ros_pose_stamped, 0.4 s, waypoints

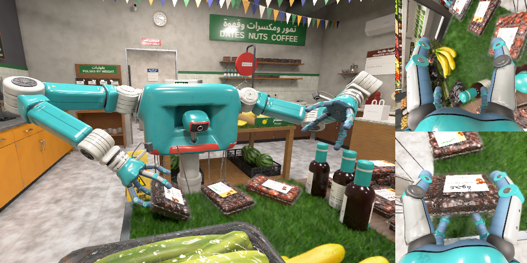R 366 -180 68, 9 71 -69, 69 -55 -48, 99, tips 0 -71 122, 69 0 121, 0 42 122, -34 0 123. L 458 306 252, 15 -80 -58, -96 1 -27, 126, tips 0 73 123, 73 0 123, 0 -73 123, -73 0 123. Camera 920 -199 369, -94 25 -22, 25 97 0
right_pose: {position: {x: 0.3665, y: -0.1796, z: 0.0679}, orientation: {x: -0.861, y: -0.325, z: -0.183, w: 0.346}}
right_gripper: {position: 0.0990}
right_thumb: {thumb_x: 0.0000, thumb_y: -0.0708, thumb_z: 0.1222}
right_index: {index_x: 0.0690, index_y: 0.0000, index_z: 0.1212}
right_middle: {middle_x: 0.0000, middle_y: 0.0416, middle_z: 0.1219}
right_ring: {ring_x: -0.0335, ring_y: 0.0000, ring_z: 0.1233}
left_pose: {position: {x: 0.4583, y: 0.3056, z: 0.2521}, orientation: {x: 0.580, y: -0.675, z: 0.395, w: 0.228}}
left_gripper: {position: 0.1261}
left_thumb: {thumb_x: 0.0000, thumb_y: 0.0727, thumb_z: 0.1231}
left_index: {index_x: 0.0728, index_y: 0.0000, index_z: 0.1231}
left_middle: {middle_x: 0.0000, middle_y: -0.0728, middle_z: 0.1231}
left_ring: {ring_x: -0.0728, ring_y: 0.0000, ring_z: 0.1231}

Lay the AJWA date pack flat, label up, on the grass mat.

right_pose: {position: {x: 0.3669, y: -0.1931, z: 0.0392}, orientation: {x: -0.878, y: -0.319, z: -0.158, w: 0.318}}
right_gripper: {position: 0.1050}
right_thumb: {thumb_x: 0.0000, thumb_y: -0.0775, thumb_z: 0.1204}
right_index: {index_x: 0.0760, index_y: 0.0000, index_z: 0.1188}
right_middle: {middle_x: 0.0000, middle_y: 0.0419, middle_z: 0.1226}
right_ring: {ring_x: -0.0308, ring_y: 0.0000, ring_z: 0.1215}
left_pose: {position: {x: 0.4581, y: 0.3054, z: 0.2521}, orientation: {x: 0.580, y: -0.675, z: 0.395, w: 0.227}}
